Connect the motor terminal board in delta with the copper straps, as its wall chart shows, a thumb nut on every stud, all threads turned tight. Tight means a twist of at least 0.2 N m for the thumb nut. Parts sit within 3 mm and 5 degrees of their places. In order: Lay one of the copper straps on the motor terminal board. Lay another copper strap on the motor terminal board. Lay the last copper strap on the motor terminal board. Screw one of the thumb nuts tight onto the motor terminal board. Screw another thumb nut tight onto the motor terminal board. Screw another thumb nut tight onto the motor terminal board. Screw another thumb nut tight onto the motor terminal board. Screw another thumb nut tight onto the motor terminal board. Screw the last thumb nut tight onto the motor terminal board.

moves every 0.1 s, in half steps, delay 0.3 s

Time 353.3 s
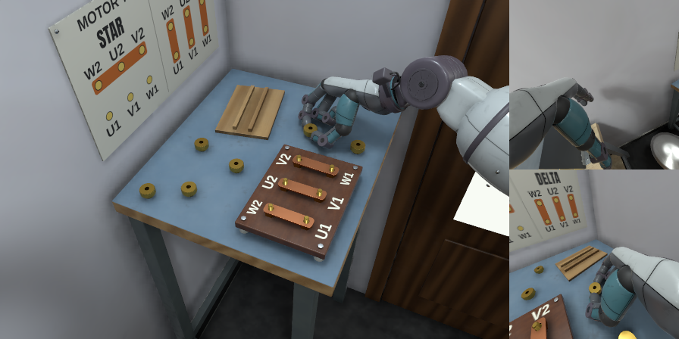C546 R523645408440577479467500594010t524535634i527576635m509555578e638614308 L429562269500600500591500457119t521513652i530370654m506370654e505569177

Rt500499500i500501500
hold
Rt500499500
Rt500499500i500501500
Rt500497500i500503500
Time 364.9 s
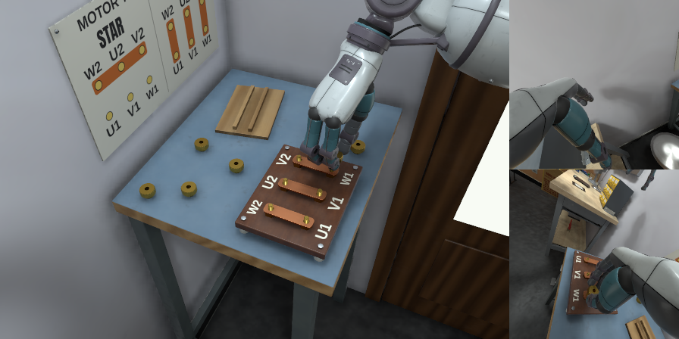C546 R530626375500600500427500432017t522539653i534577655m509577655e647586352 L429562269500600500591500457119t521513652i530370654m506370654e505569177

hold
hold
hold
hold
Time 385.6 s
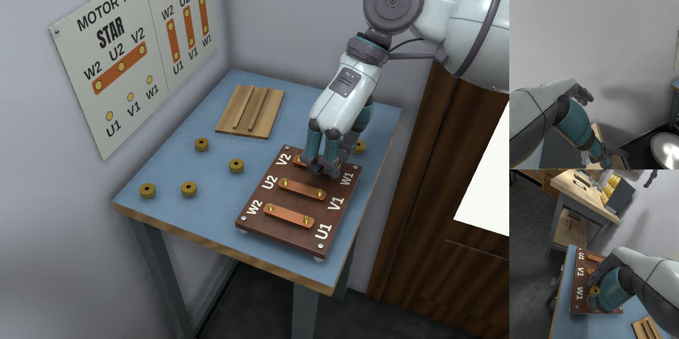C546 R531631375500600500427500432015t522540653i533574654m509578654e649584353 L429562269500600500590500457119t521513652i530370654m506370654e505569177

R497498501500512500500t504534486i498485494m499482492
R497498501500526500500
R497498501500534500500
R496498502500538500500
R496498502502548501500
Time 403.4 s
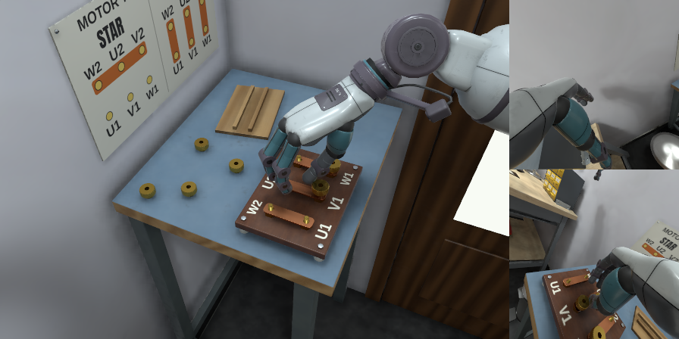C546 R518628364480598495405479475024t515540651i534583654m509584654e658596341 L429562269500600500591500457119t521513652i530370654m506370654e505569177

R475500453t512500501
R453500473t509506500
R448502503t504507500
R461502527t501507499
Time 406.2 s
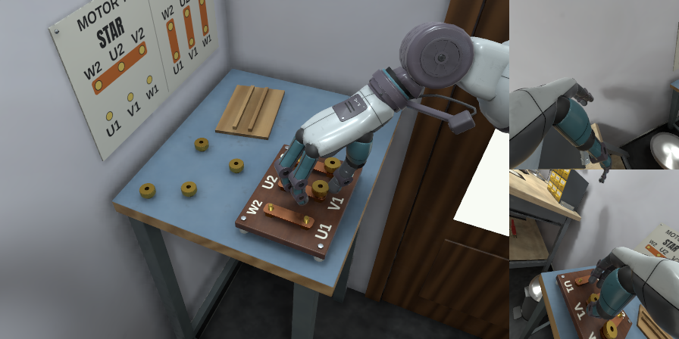C546 R520629356480598495405479475041t521522654i534583654m509584654e661597339 L430562269500600500590500457119t521513652i530370654m506370654e505569177

R485500542t498505499
R508502543t495503499
R531500534t495500500
R545502522t495496500
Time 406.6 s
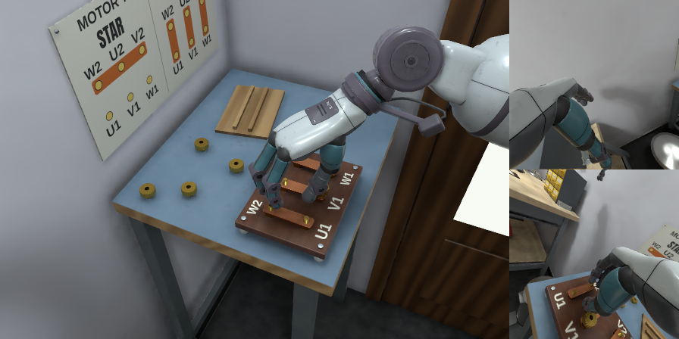C546 R511629359480598494405480475030t527533653i534583654m509584654e652597339 L429562269500600500591500458119t521513652i530370654m506370654e505569177

R549504498t497493501
R543504480t500489502
R530504476t504487503
Rt509488503
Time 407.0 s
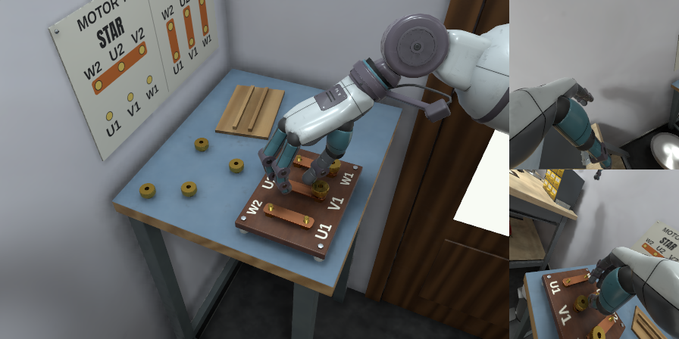C546 R518629364480598495405479475022t516541651i534583654m509584654e658595341 L429562269500600500591500457119t521513652i530370654m506370654e505569177

Rt511494502
Rt508500501
Rt505503500
R500502488t504506499
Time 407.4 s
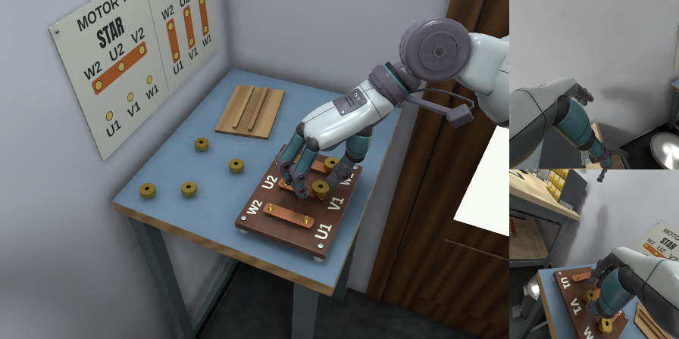C546 R522629361480598495405479475038t520525654i534583654m509584654e662596340 L429562269500600500590500457119t521513652i530370654m506370654e505569177

R497500467t502507499
R484500459t501508499
R462500466t499509499
R450500492
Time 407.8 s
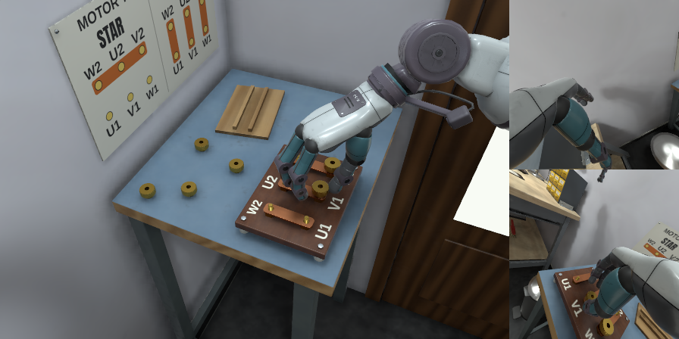C546 R521629359480598495405479475038t525526654i534583654m509584654e662596339 L429562269500600500591500457119t521513652i530370654m506370654e505569177

R453502518t497502499
R472500537t497499500
R496500543
R520500536
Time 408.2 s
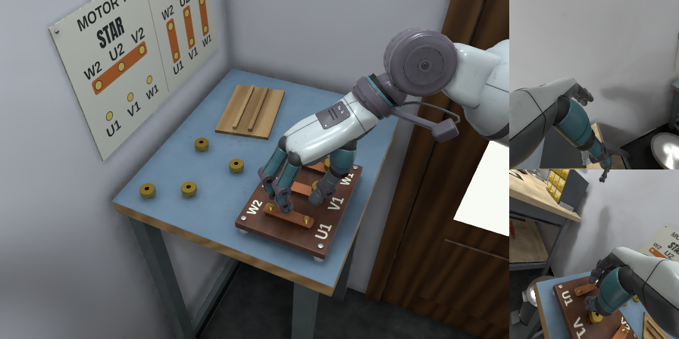C546 R513629356480598495405480475029t524534653i534583654m509584654e654597339 L429562269500600500591500458119t521513652i530370654m506370654e505569177

R539500528e529498502
R547502509t499494501e544502495
R546504487t501491501
R535504468t504488502
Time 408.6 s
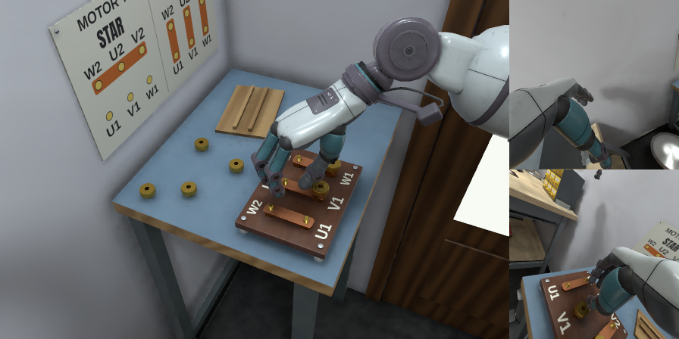C546 R514629363480598495406479475024t520539652i534583654m509584654e654596341 L429562269500600500591500458119t521513652i530370654m506370654e505569177

R521506452t509488503
R521508456t512493502
R533506478t512501501
R534500522t502504500
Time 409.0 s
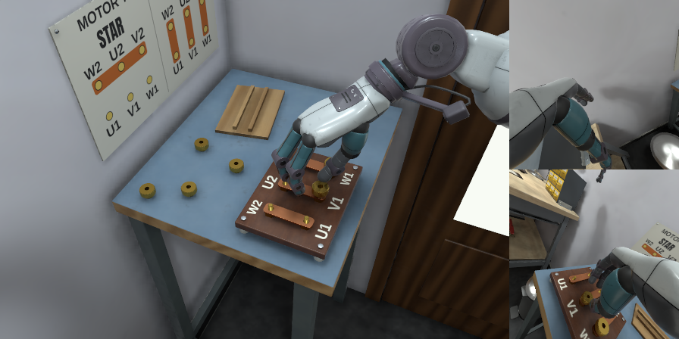C546 R522628360480598495405479475037t515526653i534583654m509584654e662596340 L429562269500600500590500457119t521513652i530370654m506370654e505569177

R514502559t498505499
R485500564t496505499
R461500532
R463502491
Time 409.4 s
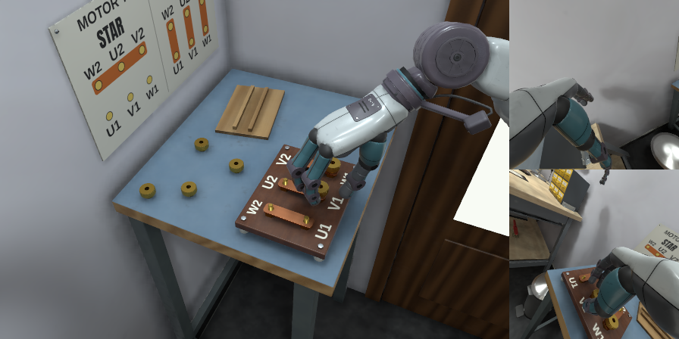C546 R526629362480598495405479475034t524529654i534583654m509584654e666595340 L429562269500600500591500457119t521513652i530370654m506370654e505569177

R484500469
R504498457
R508500450
R515502458t506505500
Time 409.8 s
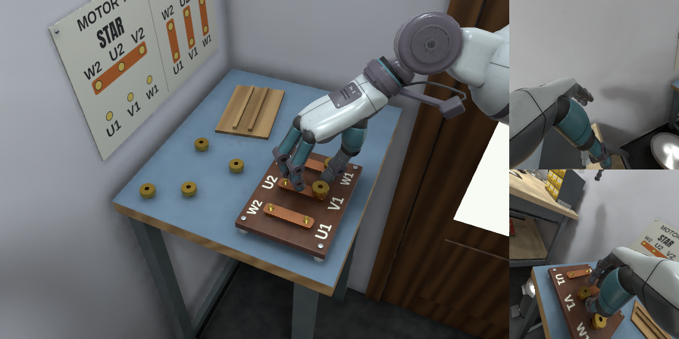C546 R520629364480598494405480475033t519530653i534583654m509584654e660595342 L428562269500600500591500457119t521513652i530370654m506370654e505569177

R532502480t506508499e536506485
R532500520
R513500558t500501500
R483500563
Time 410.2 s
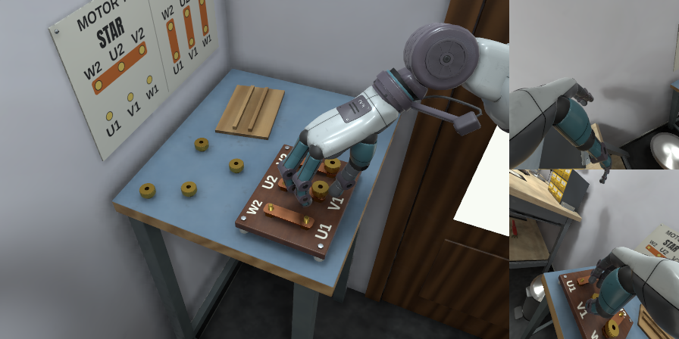C546 R524629357480598495405479475031t522532653i534583654m509584654e665596339 L429562269500600500591500457119t521513652i530370654m506370654e505569177

R463502531
R465504492t499499500
R486500470
R504498457
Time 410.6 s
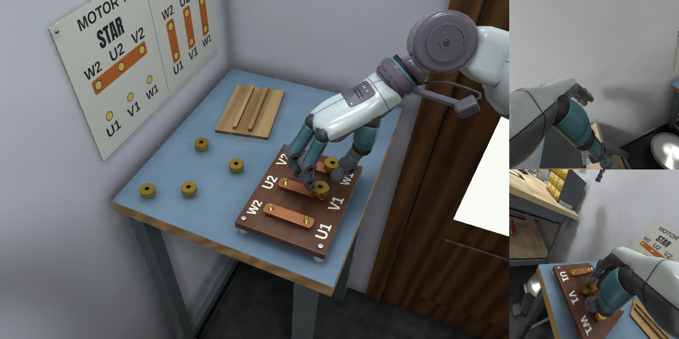C546 R523629366480598494406479475030t522533653i534583654m509584654e662594342 L429562269500600500591500457119t521513652i530370654m506370654e505569177

R506498449
R513500458t505504500
R531502482t506508499
R534502522
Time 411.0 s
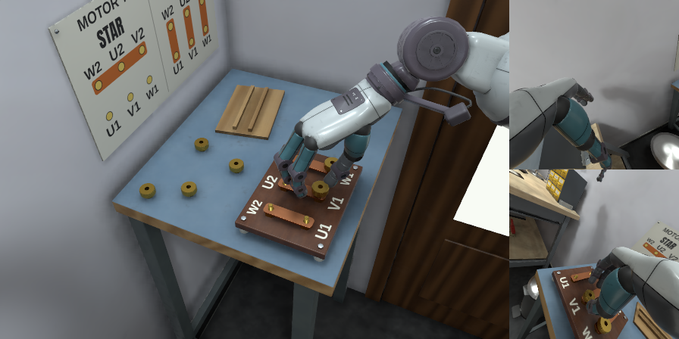C546 R522629360480598495405480475037t517526653i534583654m509584654e662596340 L429562269500600500590500457119t521513652i530370654m506370654e505569177

R513502558t500501500
R483498563
R462500533
R465502492
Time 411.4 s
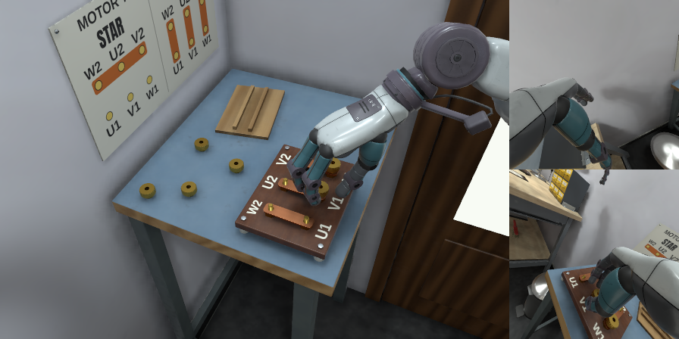C546 R526629362480598495405479475030t523533653i534583654m509584654e667594341 L429562269500600500591500458119t521513652i530370654m506370654e505569177

R486500470
R504498457e510514480
R505498451
R514500456
